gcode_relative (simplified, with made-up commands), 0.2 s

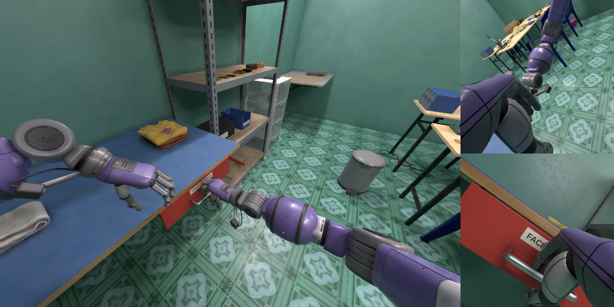R 627 -62 689, 49 37 -79, 63 47 62, 31, tips 15 24 124, 21 70 126, 4 70 126, -13 70 122. L 487 87 877, -1 -10 -99, 11 99 -11, 54, tips 15 -12 124, 22 -81 125, 4 -81 125, -13 -82 122. Base. Head -17 36. Camera 202 -26 1201, 78 -24 -58, -30 -95 0

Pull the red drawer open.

T1 G91 G1 X0.0 Y0.0 Z0.0 A0.0 B0.0 C0.0 S20.7
T1 M100 (thumb) 0.1 3.8 0.0
T1 M100 (index) 0.0 -4.5 0.0
T1 M100 (middle) 0.0 -4.4 0.0
T1 M100 (ring) 0.0 -3.8 0.0
T2 G91 G1 X0.0 Y0.0 Z0.0 A0.0 B0.0 C0.0 S53.9
